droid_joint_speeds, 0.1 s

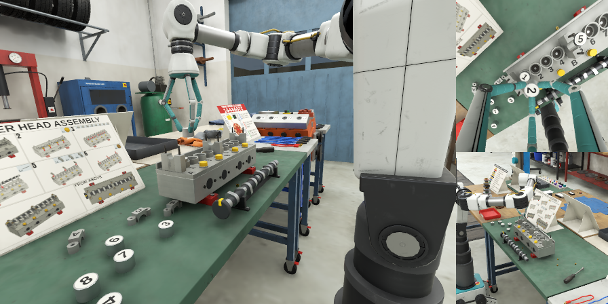R joints 101 42 -87 100 -83 97 30, 501 -118 1006, 0 1 -100, -88 -47 0, 29, tips 0 -21 198, 17 11 198, -19 11 199. Torso joints 319. Base. Camera 49 368 1083, 53 -82 -23, -84 -54 -4

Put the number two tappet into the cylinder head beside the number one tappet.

[-0.13, 0.08, -0.22, -0.01, -0.14, -0.28, -0.11, 0.92, 0.000, 0.000, 0.000, 0.000, 0.000, 0.000, 0.000, 0.000, 0.000, -0.001, 0.000, 0.000, 0.00]
